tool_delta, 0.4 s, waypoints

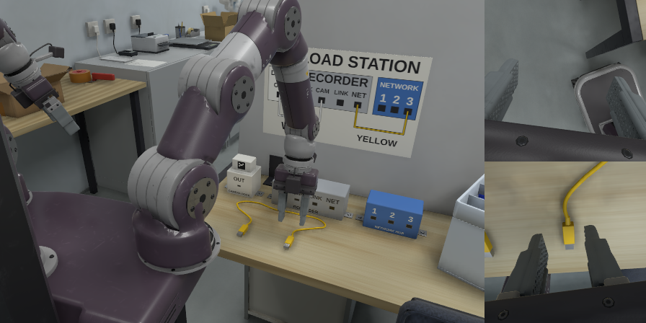R 121 526 761, -5 99 -14, 95 1 -32, 40. L -421 315 846, 29 90 33, 67 5 -74, 94. Base. Camera 588, 0 44 90, 100 0 0

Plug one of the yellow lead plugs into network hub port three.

R490500518500499500487 L500500501500500500500 B500500500
